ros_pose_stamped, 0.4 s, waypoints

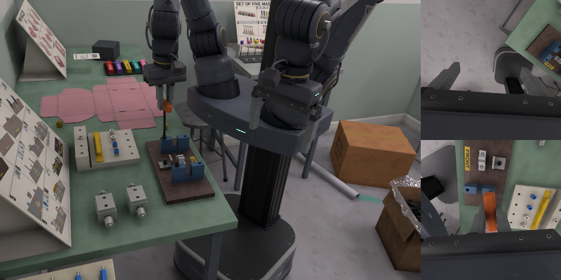R 372 -86 182, 1 0 -100, 95 -30 1, 17. L 433 318 287, 0 0 -100, 0 -100 0, 110. Base. Camera 995 594 633, -67 -53 -52, -66 75 7
right_pose: {position: {x: 0.3720, y: -0.0859, z: 0.1821}, orientation: {x: 0.806, y: 0.592, z: 0.002, w: 0.002}}
right_gripper: {position: 0.0168}
left_pose: {position: {x: 0.4333, y: 0.3177, z: 0.2869}, orientation: {x: 1.000, y: 0.000, z: -0.001, w: 0.000}}
left_gripper: {position: 0.1100}
base: {forward: 0.0000, left: 0.0000, turn_left: 0.000}

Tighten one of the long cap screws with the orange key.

right_pose: {position: {x: 0.3720, y: -0.0866, z: 0.1809}, orientation: {x: 0.982, y: 0.191, z: -0.001, w: 0.000}}
right_gripper: {position: 0.0004}
left_pose: {position: {x: 0.4332, y: 0.3178, z: 0.2869}, orientation: {x: 1.000, y: 0.000, z: 0.000, w: 0.000}}
